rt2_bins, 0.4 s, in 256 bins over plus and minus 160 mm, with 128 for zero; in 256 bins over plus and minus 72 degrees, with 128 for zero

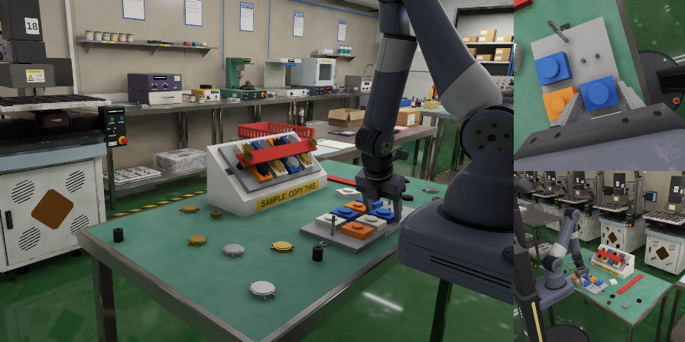R 297 -65 33, 1 -42 -91, -100 -2 0, 69. Base. Camera -129 871 404, 66 -70 -27, -72 -69 3

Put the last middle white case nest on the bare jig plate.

0 130 126 152 129 128 126 108 128 128 128
